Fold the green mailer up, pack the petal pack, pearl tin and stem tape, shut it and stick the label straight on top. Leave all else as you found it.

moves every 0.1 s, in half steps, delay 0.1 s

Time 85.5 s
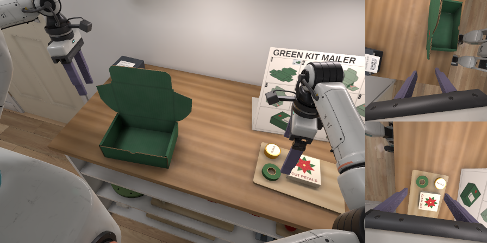C549 R580638341507600496535501594123e565580270 L417621396509599491503490401060e349561359

R588528504 L500500500
R557518503e495498513
R525508504
hold
hold
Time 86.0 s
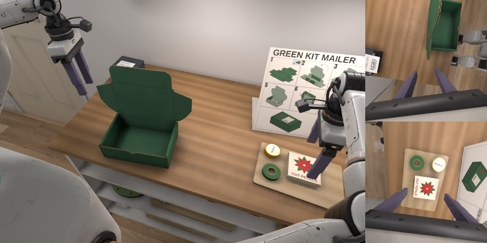C549 R597643342508600497535500594123e564581274 L417620395509599490503490401060e349561359

hold
hold
hold
R499500502
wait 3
R499538502
R501576503500498500500
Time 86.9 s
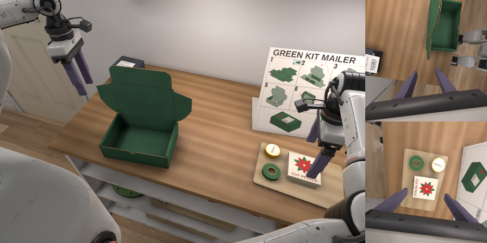C549 R596643342508600497535500594123e564581274 L417620395509599490503490401060e349561359

R502578501
R500556500
R498528499
hold
hold
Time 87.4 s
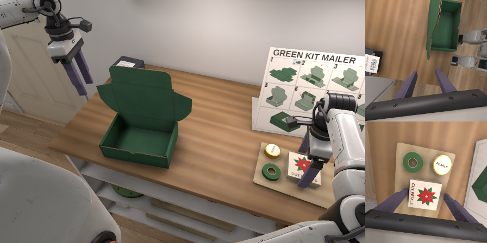C549 R596659342508600497534500594123e564586274 L417620395509599490503490401060e349561359

R501500498500500500460
R500502500500500500460
R500502500500500500460
hold
R500500500500500500460
R500500500500500500460
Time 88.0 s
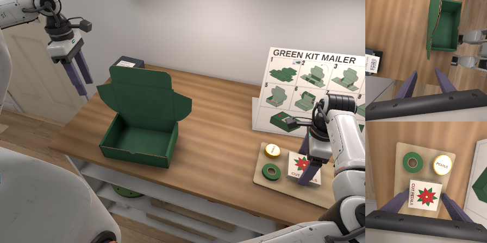C549 R596659342509600497534500594095e564586274 L417621395509599490503490401060e349561359

R500500500500500500490
R500500500500500500490
R500500500500500500490
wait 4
R500460500
R496420500
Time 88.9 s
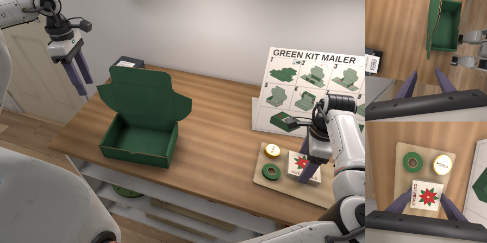C549 R596658342508600497534500594090e564586274 L417621395509599490503490401060e349561359

R478416499
R454436501500498500500
R423458500499484502500
R394472498499470502500
R378478499499458502500
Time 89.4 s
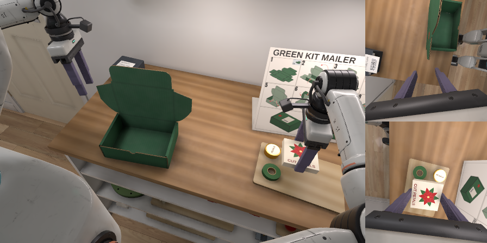C549 R584641342509600498526500597090e565581270 L417621395509599490503490401060e349561359

R374480499499448502500e501488489
R372484502499442502500
R371488509498440504500
R373494514498442504500
R373498518499442502500
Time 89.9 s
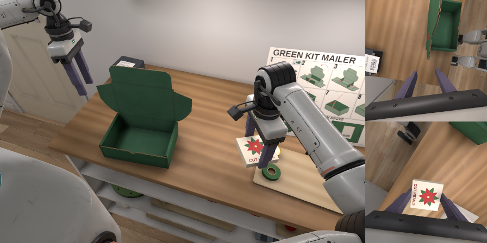C549 R549636343509600502476500597090e565579269 L417620395509599490503490401060e350561359

R371498522499442502500
R371500522499442502500
R374502524499442502500e472492569
R375500527501442503500e462486575
R377500532501442503500
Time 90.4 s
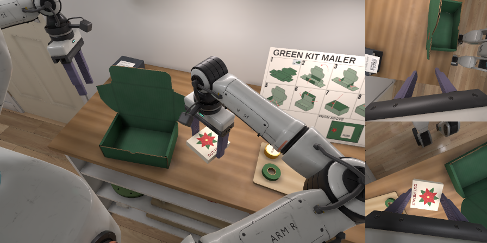C549 R515636349507600506429501570090e559578286 L417620395509599490503490401060e350561359

R378502537500442500500
R380502543500442500500
R383502546502446501500
R384506547501464503500
R389510543501482503500
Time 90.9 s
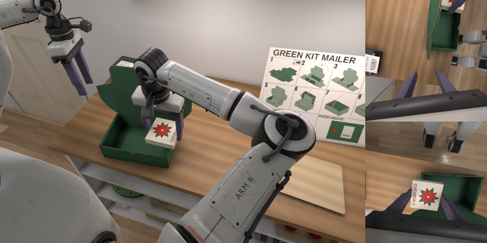C549 R482636360503600508403501525090e543576309 L417620395509599490503490401060e350561359

R407514534502492501500
R435514524
R468508513
R491502504
hold
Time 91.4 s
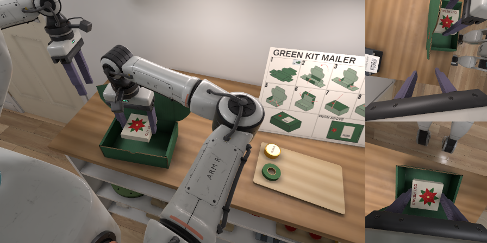C549 R463639367502600508402500519090e526577321 L417621395509599490503490401060e350561359

hold
hold
hold
R500536500
R500570500
R500582500
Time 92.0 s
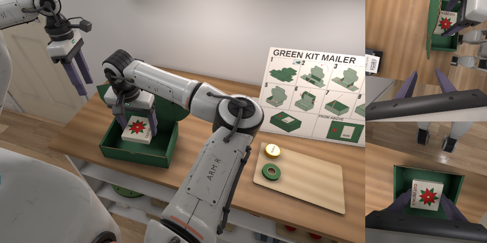C549 R463645366502600508402500519090e526579321 L417620395509599490503490401060e350561359

R500574500
R500558500
R500538500502500501519
R501520498
R500506500500500500500
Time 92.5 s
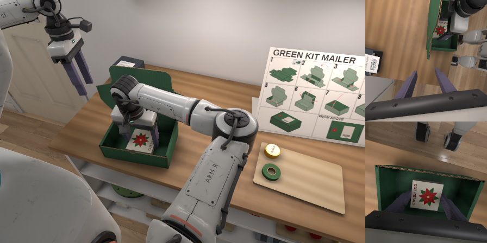C549 R463660367502600509402500519090e526588321 L417621395509599490503490401060e349561359

hold
hold
hold
hold
hold
R500450496
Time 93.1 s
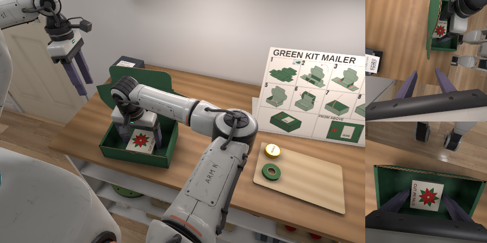C549 R463661367502600509402500519109e526588321 L417621395509599490503490401060e350561359

R501404489500500500471
R513392484
R533408481
R564438477498506499500
R594468473498512499500
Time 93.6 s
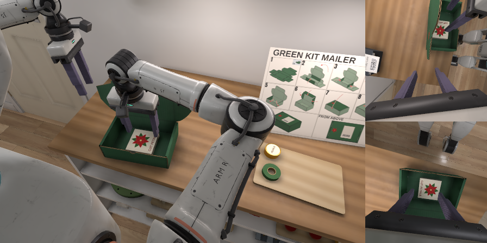C549 R468638363502600509402500520080e530578319 L417621395509599490503490401060e350561359

R618488470500514500500e586492428
R631498467500514500500
R633502471498514499500
R635504476498514499500
R635502484498514499500
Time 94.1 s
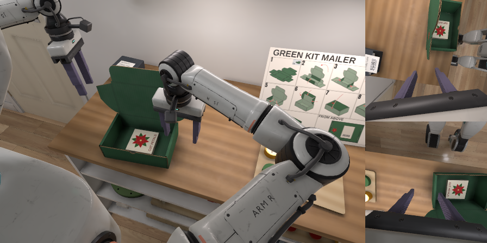C549 R502635355503600509405500532080e551577299 L417621395509599490503490401060e349561359

R637500489498514499500
R638502492498514499500
R639504494498514499500
R638510501501516498500
R636516509501514498500e510500469
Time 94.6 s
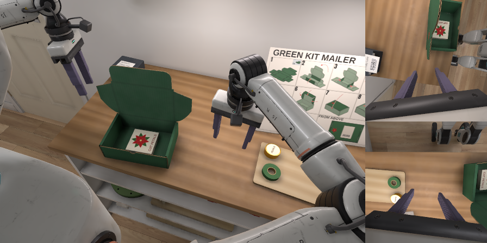C549 R540636353503600507411499545080e562580279 L417621395509599490503490401060e349561359

R634522517499512497500
R629524521501508498500
R605524520501504498500
R577518516
R540508510
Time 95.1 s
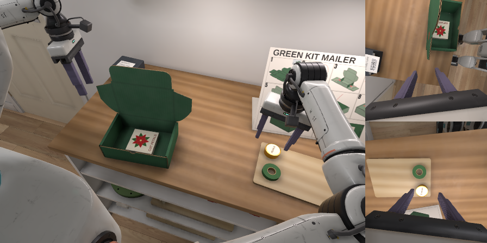C549 R572642356503600507414499552080e563581277 L417620395509599490503490401060e349561359

hold
R498500504
hold
hold
R500500500
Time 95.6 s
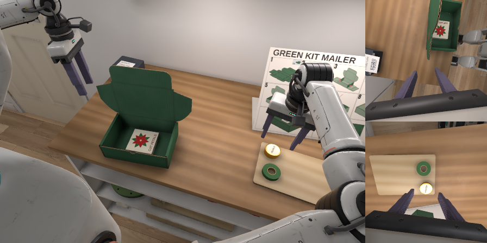C549 R576643357504600507414500552080e563582278 L417621395509599490503490401060e349561359

R502522501
R501558503
R501576503
R500566500
R500544500500500500460
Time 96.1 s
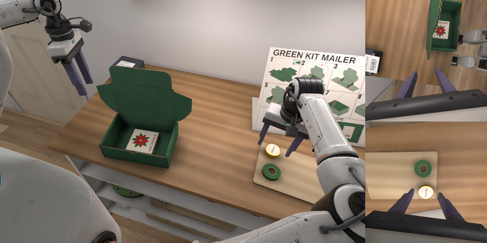C549 R576655358504600507414500552080e563585278 L417621395509599490503490401060e349561359

R500520500500500500460
R500504500501500498460
R500500500501500498460
R500500500500500500460
R500500500500500500490
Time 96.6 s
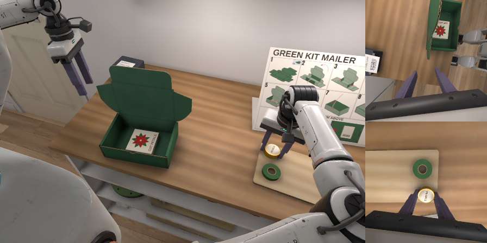C549 R576659358505600507414500552050e563587278 L417620395509599490503490401060e349561359

R500500500500500500490
R500500500500500500490
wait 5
R498456499
R494416499
R472414497
R446436496
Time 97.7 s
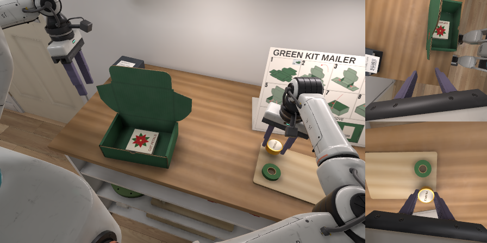C549 R575650358505600508414500552050e563584278 L417621395509599490503490401060e350561359

R411456493499494502500
R381468489499488502500e500486500
R368476489499486502500e497482505
R363480493499486502500e491490525
R361488501499486502500e484496543
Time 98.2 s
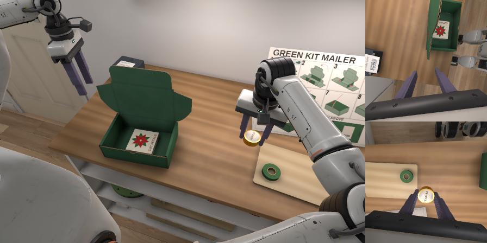C549 R550638355505600508411500546050e563580277 L417620395509599490503490401060e349561359

R362494508499486502500e477494556
R362498513499486502500e470494565
R362500517499486502500e457490577
R363502520499484502500
R365500528501484503500
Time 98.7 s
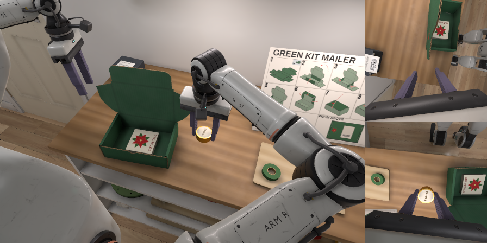C549 R512636358504600508406501534050e555578293 L417621395509599490503490401060e349561359

R368500536501486503500
R369504542502488501500
R371506547502490501500
R378508546502492501500
R401514538502494501500
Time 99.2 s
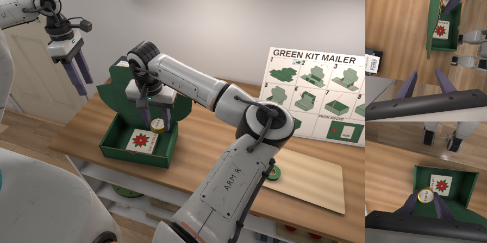C549 R476636367502600508402501522050e533577316 L417621395509599490503490401060e350561359

R427516527
R463512514
R488504505
hold
hold
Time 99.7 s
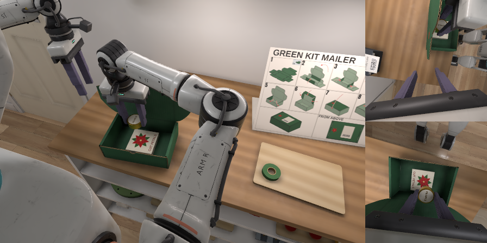C549 R459639373502600509402500519050e519578324 L417621395509599490503490401060e350561359

R502542501
R502580501
R501580498
R500554500500500500516
R500528500
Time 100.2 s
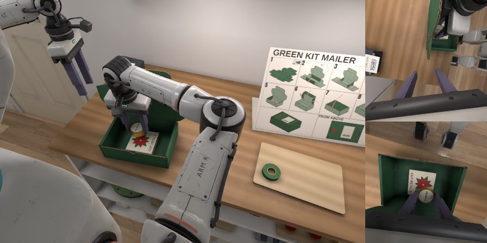C549 R459652373502600508402500519050e519584325 L417621396509599490503490401060e350561359

hold
hold
hold
hold
hold
